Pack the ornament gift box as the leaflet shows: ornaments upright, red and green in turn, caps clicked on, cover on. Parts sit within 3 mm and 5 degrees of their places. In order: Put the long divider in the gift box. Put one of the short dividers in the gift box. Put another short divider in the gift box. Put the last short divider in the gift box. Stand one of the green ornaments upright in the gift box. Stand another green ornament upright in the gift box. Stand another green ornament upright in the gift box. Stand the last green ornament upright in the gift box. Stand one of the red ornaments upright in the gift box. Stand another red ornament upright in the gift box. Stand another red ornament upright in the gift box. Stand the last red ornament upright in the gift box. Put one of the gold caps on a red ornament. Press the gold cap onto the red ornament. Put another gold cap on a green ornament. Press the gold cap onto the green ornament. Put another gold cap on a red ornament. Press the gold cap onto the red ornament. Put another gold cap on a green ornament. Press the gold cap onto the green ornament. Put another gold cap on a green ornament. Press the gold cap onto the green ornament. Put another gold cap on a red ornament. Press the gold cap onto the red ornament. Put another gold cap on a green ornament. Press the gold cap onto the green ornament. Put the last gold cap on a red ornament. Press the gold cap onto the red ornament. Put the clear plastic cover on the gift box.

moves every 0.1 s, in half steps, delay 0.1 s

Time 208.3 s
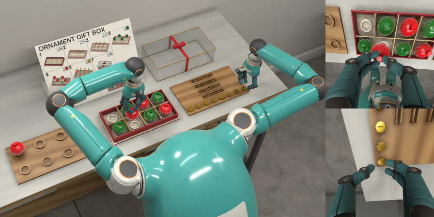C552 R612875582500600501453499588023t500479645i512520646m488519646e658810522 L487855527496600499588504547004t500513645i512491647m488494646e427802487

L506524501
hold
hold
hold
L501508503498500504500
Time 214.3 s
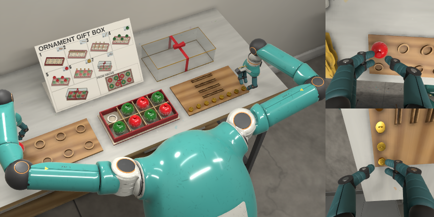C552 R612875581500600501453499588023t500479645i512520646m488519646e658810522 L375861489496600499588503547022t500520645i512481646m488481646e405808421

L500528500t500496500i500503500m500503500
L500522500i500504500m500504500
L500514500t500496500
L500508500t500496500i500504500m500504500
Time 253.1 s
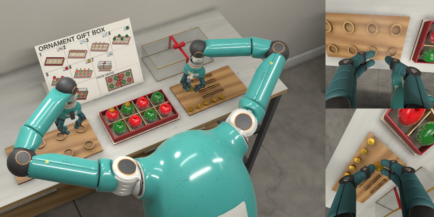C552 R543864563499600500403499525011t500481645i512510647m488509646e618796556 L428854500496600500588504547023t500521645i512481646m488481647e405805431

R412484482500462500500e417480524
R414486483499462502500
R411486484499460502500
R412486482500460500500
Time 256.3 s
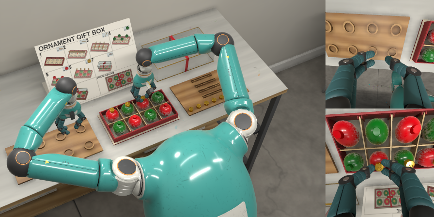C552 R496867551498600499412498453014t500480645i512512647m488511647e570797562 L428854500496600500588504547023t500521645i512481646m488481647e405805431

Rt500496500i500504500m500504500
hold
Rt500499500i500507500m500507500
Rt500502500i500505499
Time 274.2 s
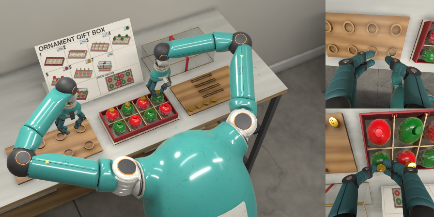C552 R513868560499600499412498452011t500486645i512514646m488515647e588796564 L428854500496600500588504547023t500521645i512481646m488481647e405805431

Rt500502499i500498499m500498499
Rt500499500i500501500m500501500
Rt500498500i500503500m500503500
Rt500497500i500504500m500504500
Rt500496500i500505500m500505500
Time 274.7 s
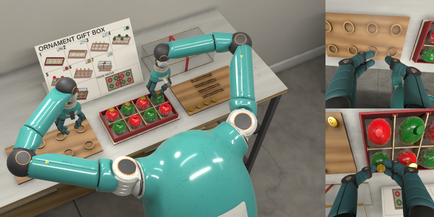C552 R513868560499600499412498452015t500484646i512516646m488517647e588797564 L428854500496600500588504547023t500521645i512481646m488481647e405805431

Rt500494500i500505500
Rt500496500i500503500m500502500
hold
hold
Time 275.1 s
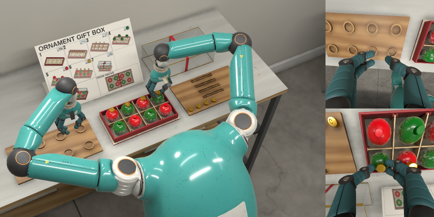C552 R513868560499600499412498452025t500479646i512521646m488521647e588797564 L428854500496600500588504547023t500521645i512481646m488481647e405805431

R500496500
R500482500
R503466499500502500500t500501500m500499500
R516462500500514500500i500499500m500498500e519478490
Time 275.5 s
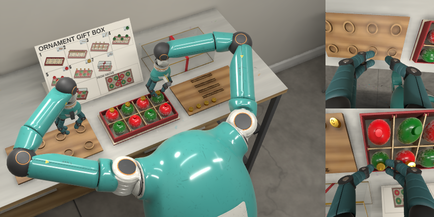C552 R513866560499600499412498452025t500479646i512521646m488521647e588796564 L428854500496600500588504547023t500521645i512481646m488481647e405805431

R529468502500528500500e531478489
R542482502500534500500m500499500e541486490
R551494502500536500500i500499500
R554504504498538499500
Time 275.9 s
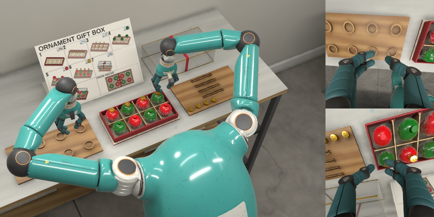C552 R520860560498600500404498471023t500479646i512520646m488519647e594792562 L428854500496600500588503547023t500521645i512481646m488481647e405805431

R553506503500536500500
R553510503500536500500
R553512503500538500500
R553514503498538499500
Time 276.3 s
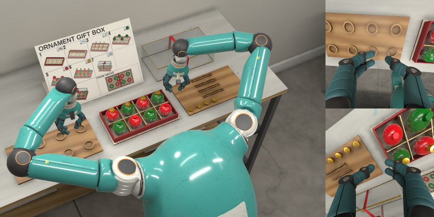C552 R533862561498600500400498503023t500479646i512519646m488519647e609794559 L428854500496600500588503547023t500521645i512481646m488481647e405805431

R553514503498536499500
R553514503501536498500e548504483
R553516503501536498500e547502480
R552516505500536500500
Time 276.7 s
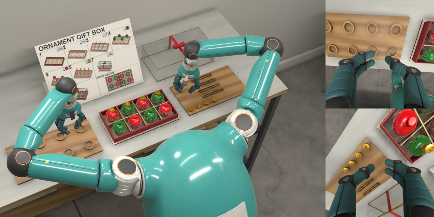C552 R545865561499600501405498530023t500479646i512519646m488519647e619795555 L428854500496600500588503547023t500521645i512481646m488481647e405805431

R552516505500536500500
R553516503500538500500
R553516503500538500500
R553518503498536499500
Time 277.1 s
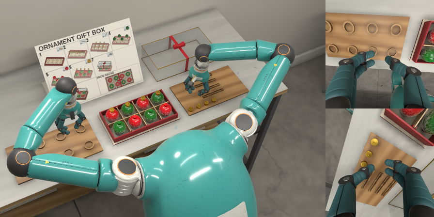C552 R556869562498600501417498555023t500479646i512519646m488519647e630799550 L428854500496600500588503547023t500521645i512481646m488481647e405805431

R551518502499536497500
R551516502501536498500
R553516503500536500500
R553516503500536500500
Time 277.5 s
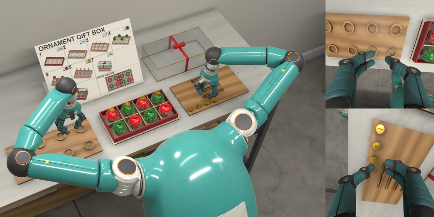C552 R567872563499600501435499576023t500479646i512519646m488519647e640802544 L428854500496600500588503547023t500521645i512481646m488481647e405805431

R548516503500534500500
R538512502500526500500
R524508502500518500500
R511504501
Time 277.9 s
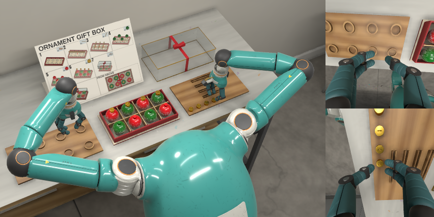C552 R575875563499600501450499587023t500479646i512519646m488519647e645805539 L428854500496600500588503547023t500521645i512481646m488481647e405805431

hold
hold
R499510502
R499520502
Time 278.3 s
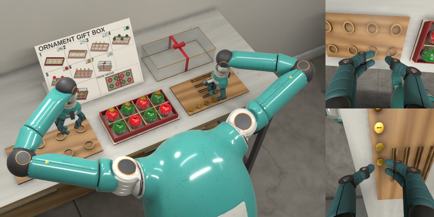C552 R576875563500600501452498588023t500479646i512519646m488519647e646805538 L428854500496600500588504547023t500521645i512481646m488481647e405805431

R499526502
R500526500
R500518500
R498510499t500505500i500496500m500496500
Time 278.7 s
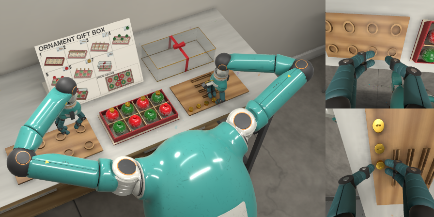C552 R576881564500600501452499588023t500479646i512519646m488519647e645806539 L428854500496600500588504547023t500521645i512481646m488481647e405805431

R498506499m500495500
R500504500t500506500i500496500m500495500
Rt500501500i500495500m500495500
Rm500495500
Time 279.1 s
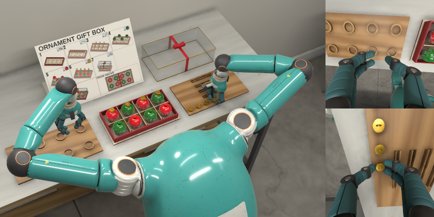C552 R576882564500600501452499588015t500482646i512515647m488515647e645806540 L428854500496600500588504547023t500521645i512481646m488481647e405805431

Rt500500499i500495500m500494500
Ri500501500m500494500
Rt500506498i500499499m500498499
Rt500510497i500497498m500497498
Rt500514495i500493497m500494497
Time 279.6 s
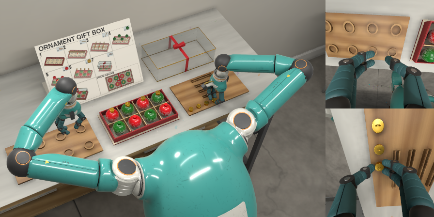C552 R575882564499600502452498588014t500481646i512513646m488512647e645806540 L428854500496600500588504547023t500521645i512481646m488481647e405805431

hold
Ri500493498
Rt500511496
R499498502
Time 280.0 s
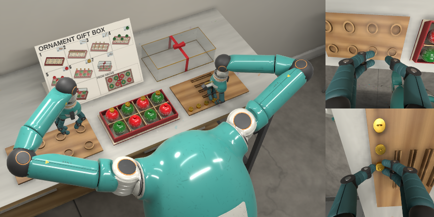C552 R576882563500600501452499588012t500483646i512512646m488512646e645806540 L428854500496600500588504547023t500521645i512481646m488481647e405805431

R497484501500498500500
R490464497500490500500
R467448485500478500500
R441442475500468500500
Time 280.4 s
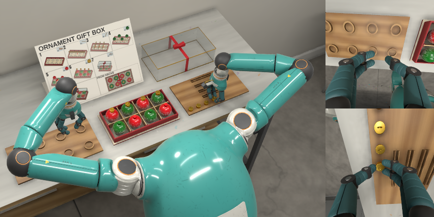C552 R574877563499600502447498585011t500484646i512513646m488512646e644804540 L428854500496600500588504547023t500521645i512481646m488481647e405805431

R422450467498464499500e441464543
R411462463498462499500
R407470462500460500500
R406476459500460500500
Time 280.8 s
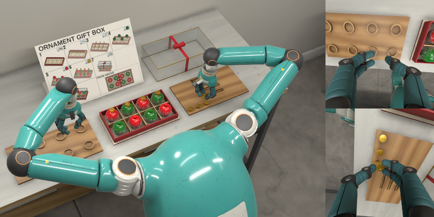C552 R557867556500600501426499567011t500484646i512513646m488512646e629797550 L428854500496600500588504547023t500521645i512481646m488481647e405805431

R405480461500460500500
R404484460499462502500e400466530
R404484460499462502500
R405484461500460500500
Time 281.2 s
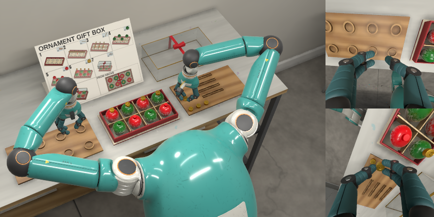C552 R539863548500600501411499546011t500484646i512513646m488512646e612791557 L428854500496600500588504547023t500521645i512481646m488481647e405805431

R405486461500460500500
R404484460499462502500e398484504
R404484460499462502500e400486496
R405484461499460502500e400494492
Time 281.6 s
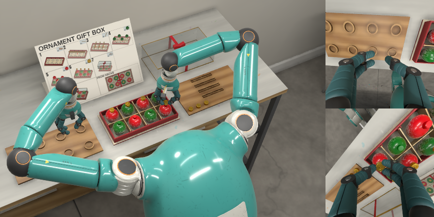C552 R515859538499600500401499515011t500484646i512513646m488512646e583786559 L428854500496600500588504547023t500521645i512481646m488481647e405805431

R405486461499460502500e405498487
R405486461499462502500e401502481
R404488460500462500500e404504476
R405492461500462500500e406512472
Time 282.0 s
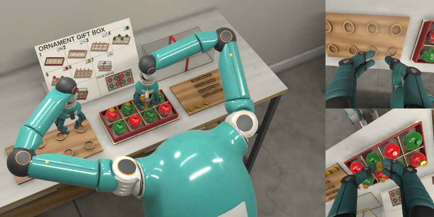C552 R494856530499600499401499485011t500484646i512513646m488512646e562786555 L428853500496600500588504547023t500521645i512481646m488481647e405805431

R405500461499462502500e409516467
R412510462499462502500
R435518472502470501500t500509497i500492497m500493497
R465524486502482501500
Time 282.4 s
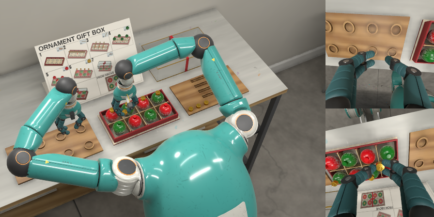C552 R477856522500600499408499461011t500484646i512513646m488512646e547790549 L428854500496600500588504547023t500521645i512481646m488481647e405805431

R485516494501490503500
hold
hold
hold
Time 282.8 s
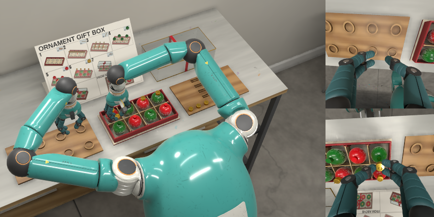C552 R472860520499600499412499452011t500484646i512513646m488512646e542793548 L428854500496600500588504547023t500521645i512481646m488481647e405805431

R506512494
R508522489
R506524492
R502520496
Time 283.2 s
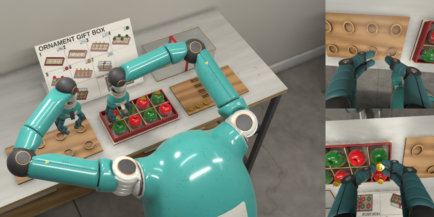C552 R473862519499600499412499452011t500484646i512513646m488512646e542794548 L428854500496600500588504547023t500521645i512481646m488481647e405805431

R501516498
R500512500
R500512500
R500512500
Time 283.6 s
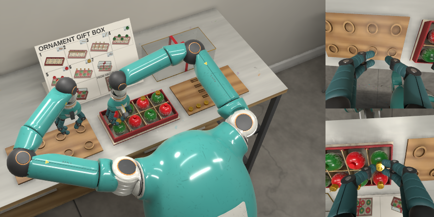C552 R473866518499600499412499452011t500484646i512513646m488512646e541795549 L428854500496600500588504547023t500521645i512481646m488481647e405805431

hold
hold
R500500500
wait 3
R500502500t500507497i500494497m500496498
Rt500502499i500498499m500498499
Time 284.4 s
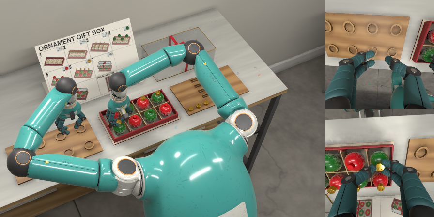C552 R473867518499600499412499452011t500484646i512513646m488512646e541796549 L428854500496600500588504547023t500521645i512481646m488481647e405805431

Rt500499500i500501500m500501500
R501500498t500498500i500502500m500502500
Rt500497500i500504500m500503500
Rt500496500i500505500m500504500
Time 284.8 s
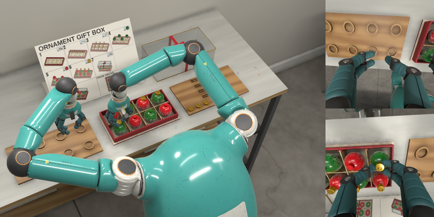C552 R473867518499600499412499452014t500482646i512514646m488513646e541796549 L428854500496600500588504547023t500521645i512481646m488481647e405805431

Ri500506500m500506500
Rt500499499i500504500
R500498500
R504492502
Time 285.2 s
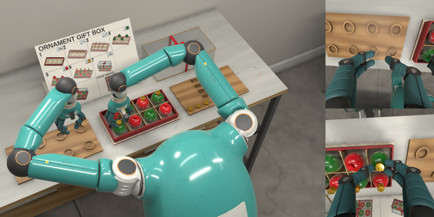C552 R473867518499600499412499452023t500478646i512519646m488518646e541796549 L428854500496600500588504547023t500521645i512481646m488481647e405805431

R509484505499502502500e512486502
R515482506e518484505
R519486508e519490508
R516494509e514496508
